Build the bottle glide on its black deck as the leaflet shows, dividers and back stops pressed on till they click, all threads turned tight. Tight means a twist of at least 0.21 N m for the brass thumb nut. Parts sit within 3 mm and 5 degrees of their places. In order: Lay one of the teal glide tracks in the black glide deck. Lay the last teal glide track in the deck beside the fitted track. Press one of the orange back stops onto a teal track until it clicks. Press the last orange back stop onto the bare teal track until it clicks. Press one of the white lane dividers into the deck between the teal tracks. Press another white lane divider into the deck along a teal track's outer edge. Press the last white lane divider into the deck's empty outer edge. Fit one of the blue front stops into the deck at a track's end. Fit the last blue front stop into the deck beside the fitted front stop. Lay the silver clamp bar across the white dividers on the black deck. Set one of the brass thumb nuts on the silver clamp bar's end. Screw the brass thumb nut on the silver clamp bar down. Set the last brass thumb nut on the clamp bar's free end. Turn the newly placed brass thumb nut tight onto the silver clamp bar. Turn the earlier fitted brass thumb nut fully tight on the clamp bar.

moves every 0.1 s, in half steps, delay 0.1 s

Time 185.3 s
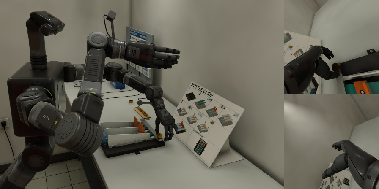C520 R523542481575511565564508424096t515488623i521606624m504606625r487607622l472604602e464586410 L534665551500600500441500580054t514492624i524422626m507423625r490460566l478461559e465603624

L516496490500490500500t496492500
L511496483500490500500t499491500
L506496481498490499500t502490500
L498496480498490499500t504491500
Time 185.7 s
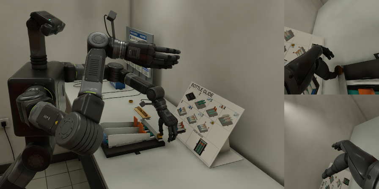C520 R524543481575511565564508424096t515488623i521606624m504606625r487607622l472604602e464586410 L537665550500600500436500576051t507488624i524422626m507423625r490460566l478461559e467603622

L493496481500490500500t507491500
L484496481500490500500t510493501
L479496485500490500500t513495501e500488500
L474498491500490500500t514500501e498486506
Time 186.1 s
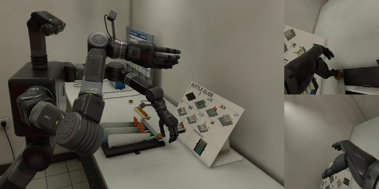C520 R524543481575511565564508424096t515488623i521606624m504606625r487607622l472604602e464586410 L537664547500600500431501572038t506476623i524422626m507423625r490460566l478461559e468602621

L473500501500488500500t513507501e497488510
L478504510500488500500t509510501
L484502518500488500500t504512501
L490500523500490500500t500512501
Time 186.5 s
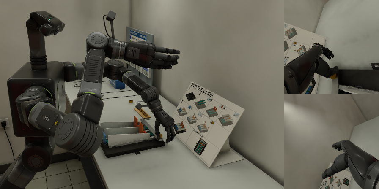C520 R523542481575511565564508424096t515488623i521606624m504606625r487607622l472604602e464586410 L533664546501600500425500566039t522476623i524422626m507423625r490460566l478461559e467599623

L495500525500490500500t496510501
L500498521500490500500t494506501
L500498521500492500500t493504501
L489498525500496500500t491502500
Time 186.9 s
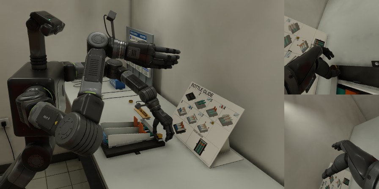C520 R523543481575511565564508424096t515488623i521606624m504606625r487607622l472604602e464586410 L532665550500600500421500561050t523488625i524422626m507423625r490460566l478461559e465599626

L478498526t491499500
L479498516t496496499
Lt500496499
Lt501496500
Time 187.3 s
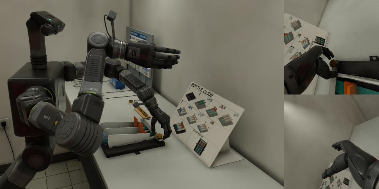C520 R523543481575511565564508424096t515488623i521606624m504606625r487607622l472604602e464586410 L529665554500600500420501560049t514487625i524422626m507423625r490460566l478461559e462599630

Lt501498500
hold
L499496502
L497494503
